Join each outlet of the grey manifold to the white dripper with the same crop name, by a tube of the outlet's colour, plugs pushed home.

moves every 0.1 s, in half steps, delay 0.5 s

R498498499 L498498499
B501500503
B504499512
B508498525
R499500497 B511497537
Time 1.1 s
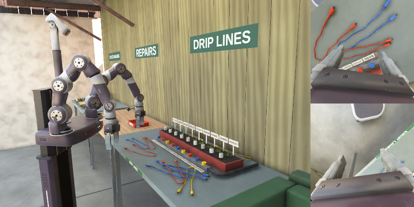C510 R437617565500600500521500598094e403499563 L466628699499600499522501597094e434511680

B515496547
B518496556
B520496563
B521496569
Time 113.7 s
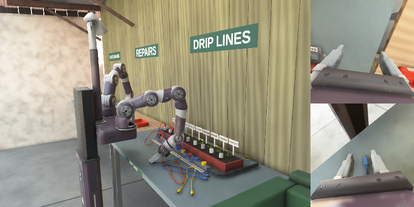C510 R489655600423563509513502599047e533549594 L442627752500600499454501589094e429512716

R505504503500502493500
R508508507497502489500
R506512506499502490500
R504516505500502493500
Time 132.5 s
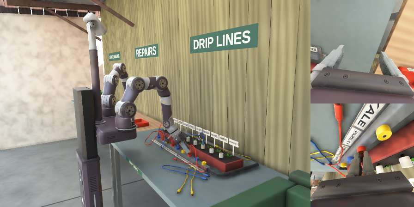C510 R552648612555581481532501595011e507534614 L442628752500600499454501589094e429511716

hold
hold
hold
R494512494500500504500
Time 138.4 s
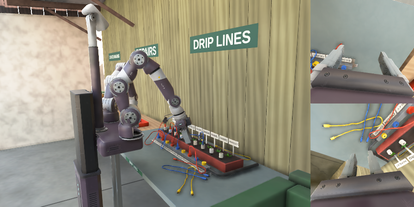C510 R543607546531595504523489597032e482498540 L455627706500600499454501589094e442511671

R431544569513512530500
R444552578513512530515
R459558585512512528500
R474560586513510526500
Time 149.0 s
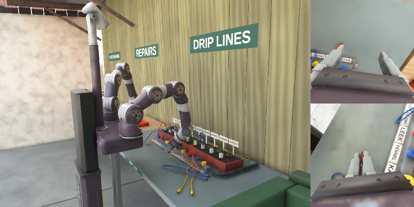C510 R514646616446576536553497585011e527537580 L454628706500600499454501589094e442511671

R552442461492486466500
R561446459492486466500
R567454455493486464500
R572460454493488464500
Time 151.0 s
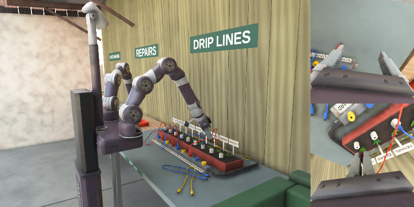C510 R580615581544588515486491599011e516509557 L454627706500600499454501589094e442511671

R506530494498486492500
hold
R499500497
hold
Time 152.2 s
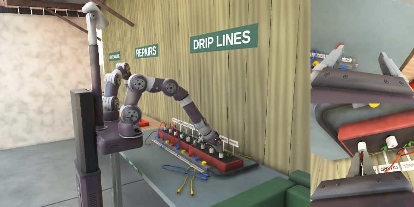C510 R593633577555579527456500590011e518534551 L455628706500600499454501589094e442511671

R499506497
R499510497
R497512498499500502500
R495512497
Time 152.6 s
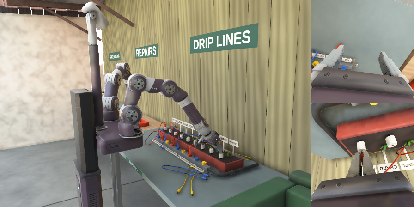C510 R593633578556578528455500589011e517536550 L454627706500600499454501589094e442511671

hold
R495510497
hold
hold
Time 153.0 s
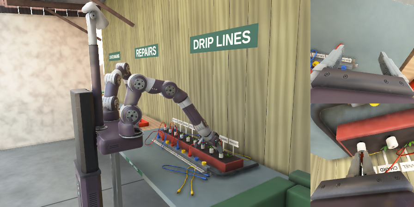C510 R594635578556578528455500589011e517537550 L454627706500600499454501589094e442511671

R495518497
R497524498497500505500
R495528497
R495532497
R495526497
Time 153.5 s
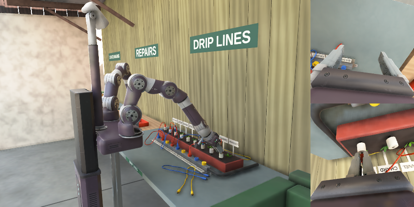C510 R594635578557577528455500589011e517538550 L454628706500600499454501589094e442511671

hold
hold
hold
R495514497
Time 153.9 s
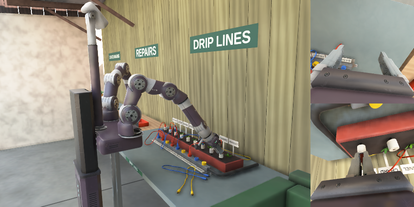C510 R594637578557577528455501589011e518540551 L454628706500600499454501589094e442511671

R498504496498500503500
R499498497500500500500
R499496497
R499498497
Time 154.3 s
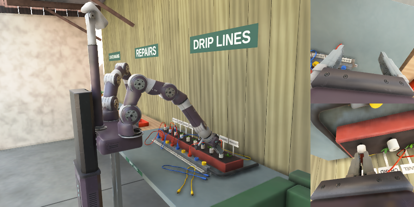C510 R594637578557577528455501589011e517540550 L454628706500600499454501589094e442511671

R498500499500502500521
hold
R499498497500500500500
hold
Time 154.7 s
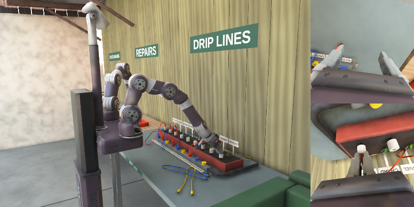C510 R594637578556578528455500589011e517539550 L455628706500600499454501589094e442511671

hold
hold
hold
hold
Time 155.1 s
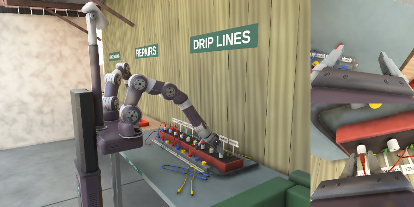C510 R594637578557578527456500590032e517540551 L454627706500600499454501589094e442511671

R488482493493492500500
R478464485483486502500
R470454480477482503500
R461452475473478503500
R455456470473476503500
R451464465473476503500
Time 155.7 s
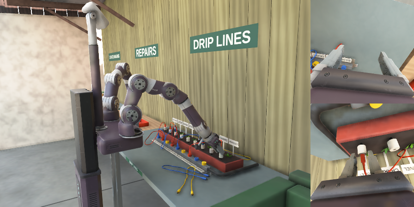C510 R593636578556578527455501589032e517539551 L455627706500600499454501589094e442511671

R448472461472476505500
R447476460472476505515
R445480459470478504500
R445486459471478502500
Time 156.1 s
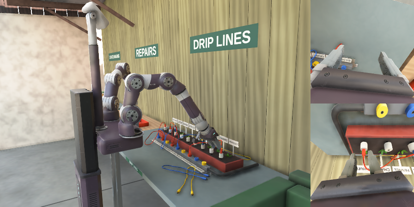C510 R586626574552583521442516580032e515527550 L454627706500600499454501589094e442511671

R447492460473476503500
R449496460472476505500
R452502459472478505500e487482499 Le498500499
R457506462472478505500e485490498
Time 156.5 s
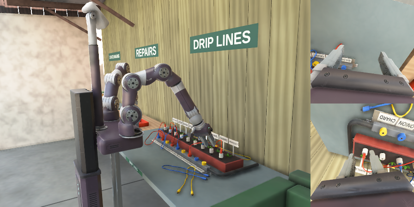C510 R575620565547588512429529563047e510515548 L455627706500600499454501589094e442511671

R461508464470476504500e486496501
R462512466470476504500
R470514469473478503500
R473520471473478503500
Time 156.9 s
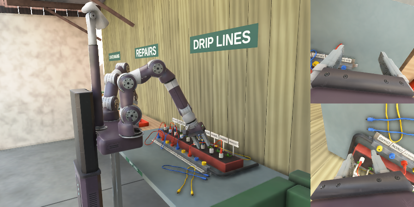C510 R564619557544590501418539542047e502510547 L454628706500600499454501589094e442511671

R480522475473476503500
R485524478473476503500
R489526480473478503500
R494530483473478503500
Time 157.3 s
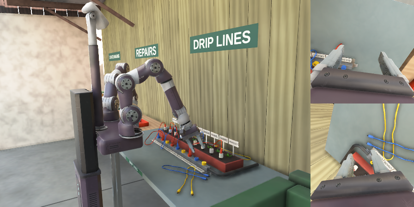C510 R556621549543590490412544518047e499509547 L454627706500600499454501589094e442511671

R499530486471478502500
R502532488471478502500
R508534491473476503500
R511534493474478501500
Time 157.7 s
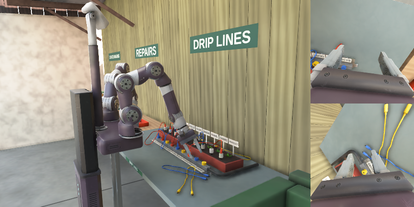C510 R552627544544587479410543492047e499512548 L454627706500600499454501589094e442511671

R514534496474478501500
R516536500473476503500
R518536501473476503500
R518536501474478501500
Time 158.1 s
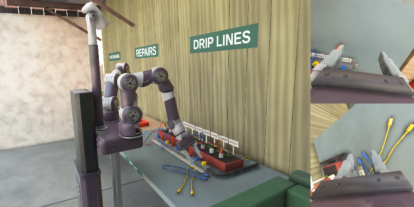C510 R552634541547583468413537468047e505520552 L454627706500600499454501589094e442511671

R517536503474478501500
R517534503473476503500
R514534503473476503500
R511532504476478502500
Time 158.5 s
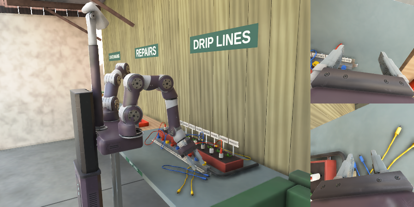C510 R556642541551576460420526446047e512530557 L454627706500600499454501589094e442511671

R507526504481482501500
R502518501486486501500
R499510497491492499500
hold
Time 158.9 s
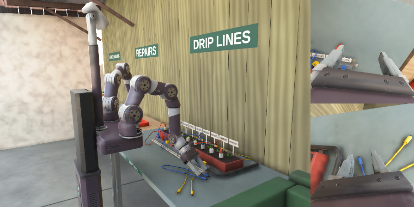C510 R560650542557568454431511429047e517542563 L454627706500600499454501589094e442511671

hold
hold
R507506508504500505478
R513514517507498508500
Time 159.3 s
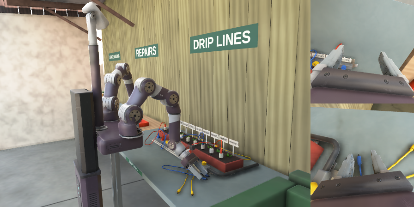C510 R562656543563562453440499420047e519551566 L454628706500600499454501589094e442511671

R510520510505500507500
R503520502
R498512499
R497504498
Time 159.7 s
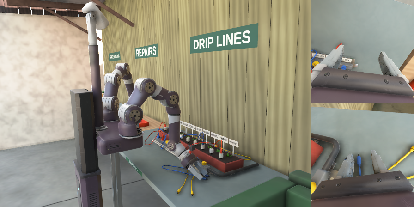C510 R562656543563562453441499419047e519552566 L454628706500600499454501589094e442511671

R497504498500498500475
hold
R497504498501500503500
hold
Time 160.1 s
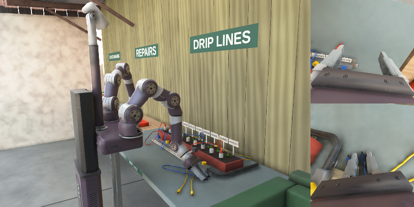C510 R564660545560565454441499420025e521554567 L454628706500600499454501589094e442511671

hold
hold
R492484493509506505500
R488464493518512508500
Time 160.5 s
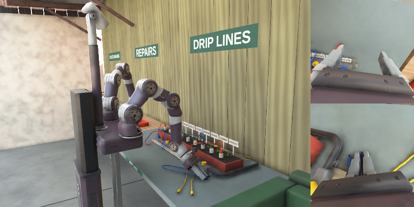C510 R564660546561565455441499419011e521554567 L454628707500600499454501589094e442512671

R484448496526518508500
R474442497529520510500
R465444501529520510500
R461450503529520510500
R461454508529522510500
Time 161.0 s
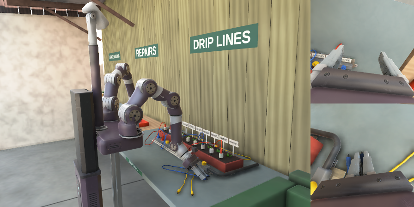C510 R564659545559567456440500420011e521552566 L455628706500600499454501589094e442511671

R459458511531522511500
R461464517531520511500
R463468520531520511500
R467472525531520511500
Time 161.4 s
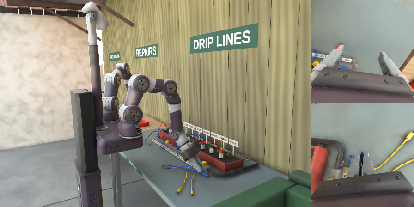C510 R558647545549579464429512430011e516534560 L454627706500600499454501589094e442511671

R472478532532520509500
R480482539530520508500
R486486540531520511500
R495492545531520511500
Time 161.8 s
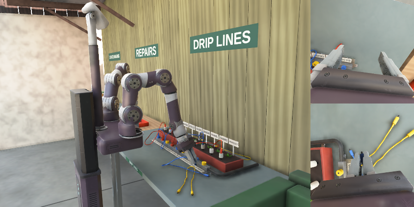C510 R550638548538589476418520446011e508521554 L455628706500600499454501589094e442512671

R502496549531520511500
R509498553532520509500
R517502556532520509500
R523506557532520509500
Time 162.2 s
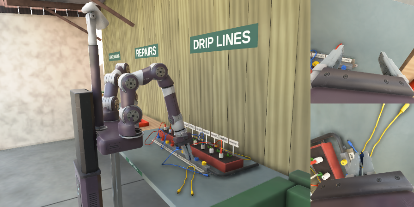C510 R544633555530595492410525464011e504513552 L454627706500600499454501589094e442511671

R527510557532520509500
R533514556532520509500
R535518555532520509500e529540502 Le502500501
R536524550532520509500e527548502 Le503500502
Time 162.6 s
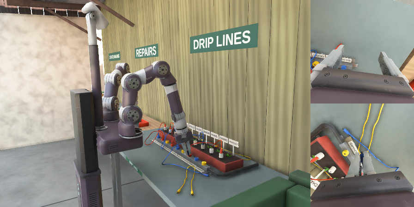C510 R544632567522597510404523484011e508512552 L455628706500600499454501589094e442511671

R532526544530520508500e532550500 Le502500501
R531530538531520506500
R527532529531520506500
R518528517527518506500
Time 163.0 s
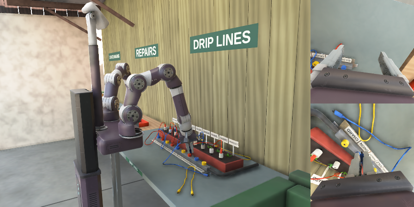C510 R550635579518594529402517504011e516516554 L455628706500600499454501589094e442511671

R509522508520514505500
R501512503
hold
hold
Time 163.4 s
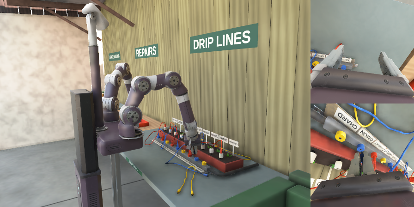C510 R558641590517587547403507522011e523527554 L454627706500600499454501589094e442511671

hold
hold
hold
R501500503505500503500
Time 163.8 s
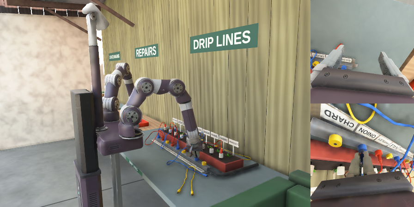C510 R561646593519580557405500532011e526535553 L455627706500600499454501589094e442511671

R499500506507500504500
R498500503
R499500502502500501500
R500504500
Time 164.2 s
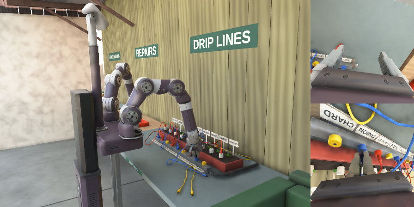C510 R560646593519580557405500532011e526535553 L454628706500600499454501589094e442511671

R499508497
R497510498
R497512498497500501500
R497512498
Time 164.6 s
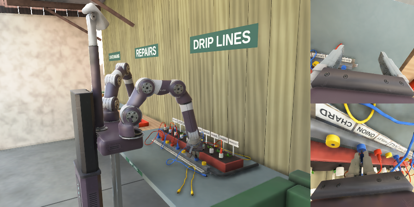C510 R561646594518578559405497532011e527536553 L455627706500600499454501589094e442511671

hold
hold
hold
R496514500496500502500
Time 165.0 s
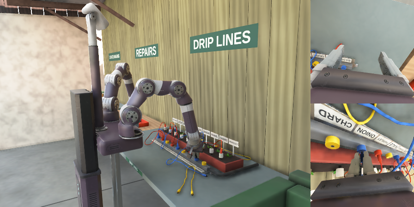C510 R561648594518578560405497532011e528538553 L454627706500600499454501589094e442511671

R496522500
R494526499495500501500
R494526499494500503500
R494522499
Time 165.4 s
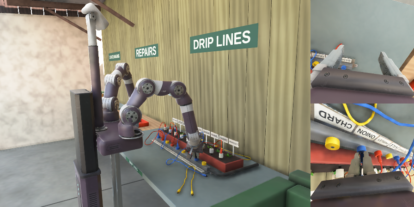C510 R561648594518578560405497532011e528538553 L454628706500600499454501589094e442511671

hold
hold
R496512500498500503500
R498504499501500503500
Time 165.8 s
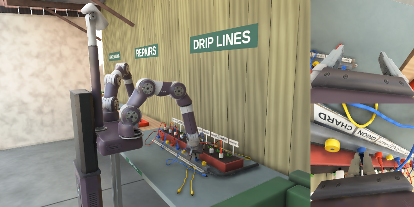C510 R561649594518579559405498532011e528539553 L454627706500600499454501589094e442511671

R498498499
R500496500
R498498499
R498500499501500498521
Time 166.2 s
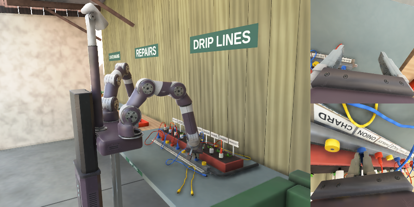C510 R561649594518578559405498532011e528539553 L454628706500600499454501589094e442511671

hold
hold
hold
hold
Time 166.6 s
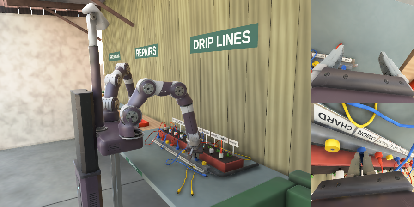C510 R561649594517579559405497532011e528539553 L455627706500600499454501589094e442511671

hold
hold
R492472482494494499500
R483442465487488495500
R470430448480486491500
